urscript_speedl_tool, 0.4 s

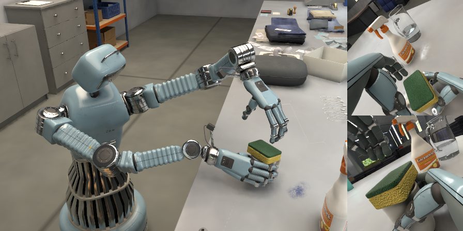R 290 677 915, 73 39 56, 63 -5 -77, 82, tips 16 38 128, 24 136 128, 6 136 127, -11 137 123, -28 135 106. L 273 547 939, -12 98 14, -56 -18 81, 108, tips 16 -23 127, 25 -155 127, 7 -155 127, -11 -156 122, -28 -155 104. Camera 735, -1 47 88, 100 2 0

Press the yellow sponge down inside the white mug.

speedl(in_tool([0.000, 0.000, 0.000, 0.00, 0.00, 0.00]), a=5) # right
rq_move(97) # right
set_thumb([0.000, 0.000, 0.000]) # right
set_index([0.000, 0.000, 0.000]) # right
set_middle([0.000, 0.000, 0.000]) # right
set_ring([0.000, 0.000, 0.000]) # right
set_little([0.000, 0.000, 0.000]) # right
speedl(in_tool([-0.006, 0.054, -0.011, -0.53, 0.05, -0.22]), a=5) # left
rq_move(0) # left
set_thumb([0.000, 0.000, 0.000]) # left
set_index([0.000, 0.000, 0.000]) # left
set_middle([0.000, 0.000, 0.000]) # left
set_ring([0.000, 0.000, 0.000]) # left
set_little([0.000, 0.000, 0.000]) # left
